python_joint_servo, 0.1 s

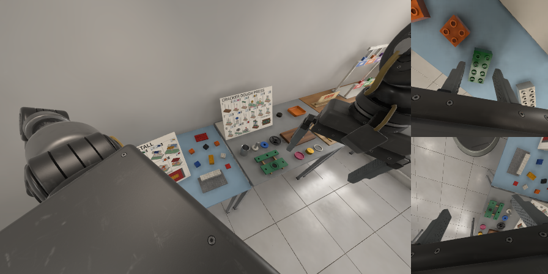R joints 156 2 -128 118 -29 44 -152, 383 -50 550, 0 0 -100, 0 100 0, 110. L joints -11 79 -118 86 38 -8 -84, -109 624 35, 0 0 -100, 9 -100 0, 50. Torso joints 835. Base. Camera 110 48 806, 50 40 -77, 62 -78 0
right.servo_j([2.718, 0.044, -2.232, 2.063, -0.508, 0.773, -2.656])
right.gripper.move(0.110)
left.servo_j([-0.191, 1.376, -2.057, 1.495, 0.671, -0.132, -1.467])
left.gripper.move(0.050)
torso.move(0.835)
base.move(0.000, 0.000, 0.000)

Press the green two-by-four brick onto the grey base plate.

right.servo_j([2.718, 0.045, -2.233, 2.064, -0.508, 0.772, -2.656])
left.servo_j([-0.198, 1.339, -2.048, 1.450, 0.671, -0.137, -1.449])
left.gripper.move(0.016)
